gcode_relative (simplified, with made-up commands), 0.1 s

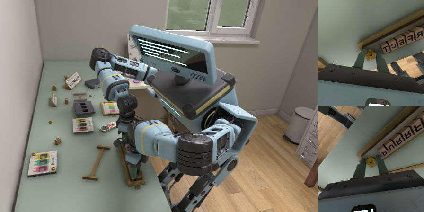R 339 -104 47, 0 0 -100, 65 76 0, 31. L 384 109 49, 0 0 -100, -79 -61 0, 31. Base. Camera 754 797 803, -48 -73 -48, -86 49 10

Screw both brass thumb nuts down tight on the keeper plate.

T1 G91 G1 X-0.4 Y0.0 Z0.2 A0.0 B0.0 C12.6 S31.2
T2 G91 G1 X-0.1 Y0.2 Z0.6 A0.0 B0.1 C12.7 S31.2
